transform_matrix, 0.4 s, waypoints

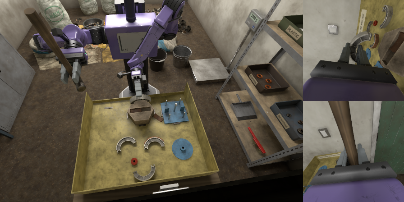R 626 -225 380, 99 2 -14, 2 -100 0, 26. L 588 8 186, 99 2 -11, -11 7 -99, 24. Base. Camera 1005 16 756, -56 7 -83, 12 99 0
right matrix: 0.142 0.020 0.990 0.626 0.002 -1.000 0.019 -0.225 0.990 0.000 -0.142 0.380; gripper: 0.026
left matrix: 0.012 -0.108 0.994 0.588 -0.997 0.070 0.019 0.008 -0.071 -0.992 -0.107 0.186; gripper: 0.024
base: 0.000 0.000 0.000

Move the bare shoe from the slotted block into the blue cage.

right matrix: 0.144 0.019 0.989 0.625 0.003 -1.000 0.019 -0.225 0.990 0.000 -0.144 0.381; gripper: 0.017
left matrix: 0.096 -0.148 0.984 0.600 -0.990 0.086 0.109 0.024 -0.100 -0.985 -0.139 0.204; gripper: 0.000
